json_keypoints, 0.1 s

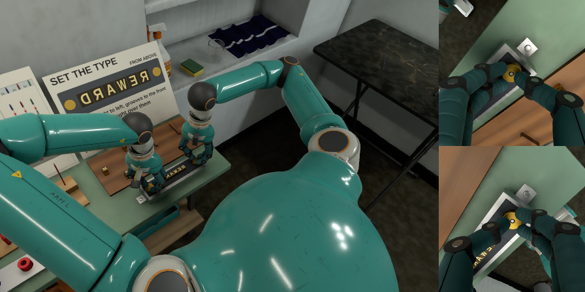R 405 -89 815, 0 4 -100, -75 -66 -3, 6, tips 0 -11 146, 12 12 148, -12 13 147. L 405 72 814, 0 -5 -100, 75 66 -3, 7, tips 0 11 144, 12 -14 146, -12 -12 146. Base. Camera -25 274 1540, 44 -47 -76, -64 -76 10
{"right": {"points": [405.6, -94.1, 934.8, 415.2, -80.2, 815.3, 395.4, -97.4, 814.6], "thumb": [0.0, -10.6, 145.9], "index": [11.5, 12.0, 147.6], "middle": [-11.5, 13.4, 147.5]}, "left": {"points": [404.3, 78.2, 933.4, 414.9, 81.1, 813.2, 394.7, 63.4, 814.0], "thumb": [0.0, 11.2, 144.1], "index": [11.5, -13.6, 146.3], "middle": [-11.5, -11.8, 146.3]}, "base": [0.0, 0.0, 0.000]}

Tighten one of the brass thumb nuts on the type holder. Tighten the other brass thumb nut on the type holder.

{"right": {"points": [406.0, -94.1, 932.3, 415.0, -86.9, 812.4, 395.4, -90.8, 812.4], "thumb": [0.0, 8.3, 134.9], "index": [11.5, -6.6, 139.0], "middle": [-11.5, -4.7, 139.4]}, "left": {"points": [404.7, 78.3, 929.3, 414.5, 74.4, 809.4, 394.9, 70.5, 809.6], "thumb": [0.0, 6.8, 142.3], "index": [11.5, -8.7, 144.5], "middle": [-11.5, -7.6, 145.0]}, "base": [0.0, -0.1, 0.000]}
